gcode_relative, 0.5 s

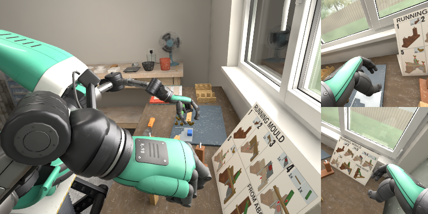R 450 -350 1167, 12 35 -93, 99 0 13, 36, tips 15 21 124, 24 72 125, 6 72 126, -10 41 66, -22 39 60. L 568 207 991, 29 -28 -91, -93 -28 -21, 39, tips 15 -20 124, 24 -74 125, 6 -74 125, -10 -40 66, -21 -39 60. Base. Camera 437 -600 1413, 0 92 -40, 100 -2 -6

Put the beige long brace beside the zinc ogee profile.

T2 G91 G1 X16.6 Y113.2 Z-19.4 A7.7 B4.4 C-8.4 S39.0
T2 M100 (index) 0.0 1.2 0.1
